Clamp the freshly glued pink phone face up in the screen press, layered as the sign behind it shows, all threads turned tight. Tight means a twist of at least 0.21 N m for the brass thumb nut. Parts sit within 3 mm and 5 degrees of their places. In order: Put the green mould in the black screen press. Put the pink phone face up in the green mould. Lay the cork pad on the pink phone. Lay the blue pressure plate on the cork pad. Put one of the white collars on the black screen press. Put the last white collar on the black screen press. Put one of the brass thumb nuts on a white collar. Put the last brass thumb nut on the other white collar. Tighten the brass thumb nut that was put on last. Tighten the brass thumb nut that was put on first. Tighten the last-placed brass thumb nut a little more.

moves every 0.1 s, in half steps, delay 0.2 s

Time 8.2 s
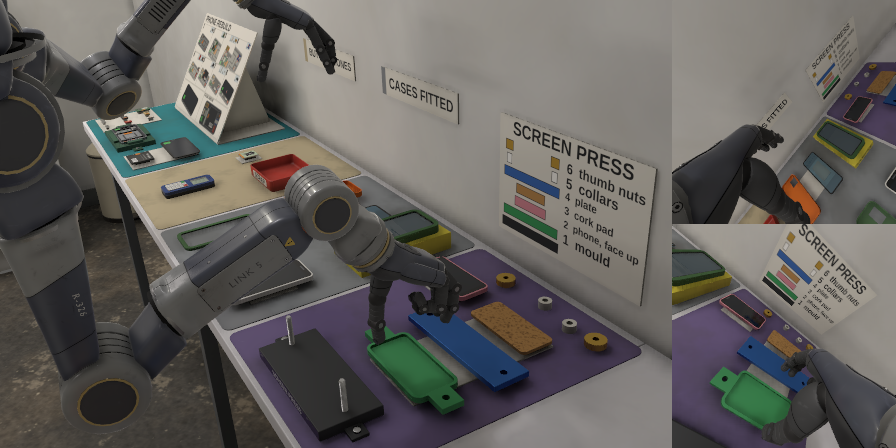C526 R514630448500600499589500545077t515502625i524594626m506593625r490540566l479539559e428614409 L477572557500600499401500486096t515512623i521394624m504394625r487393622l472396602e394572560

R497516499t500493499i500502499m501503500r500500501l500500501
hold
Rm500502500
Rr500500501
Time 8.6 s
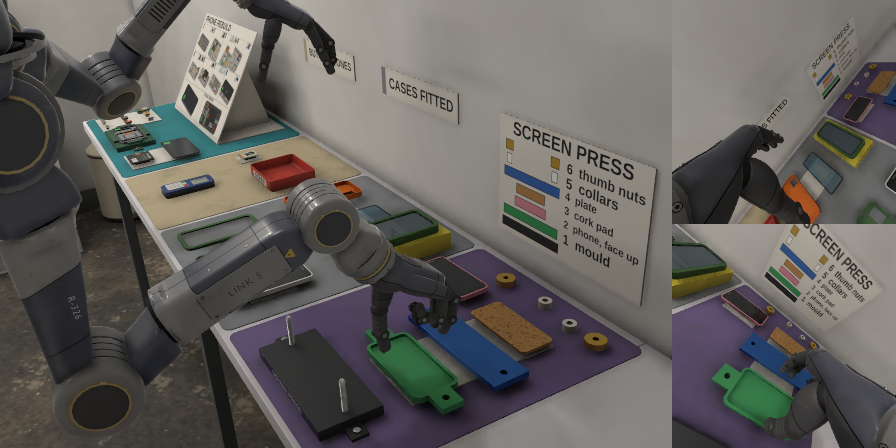C526 R514634448500600499589500545071t515506625i523591626m506592625r490540565l479539559e426614408 L477572557500600499401500486096t515512623i521394624m504394625r487393622l472396602e394572560

hold
hold
R497512497
R497528497
R497538497
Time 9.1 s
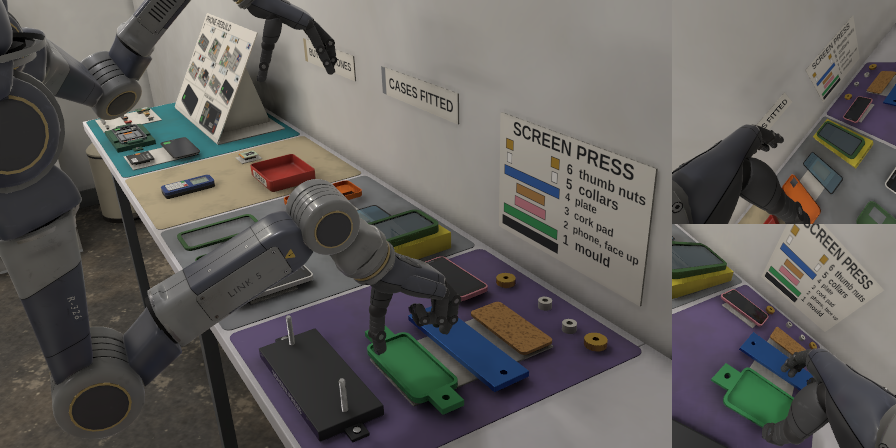C526 R514634448500600500589500545077t515501624i523593625m506593625r490540566l479539559e426614408 L477572557500600499401500486096t515512623i521394624m504394625r487393622l472396602e394572560

R497540497
R497534497
R497524497
R499512498
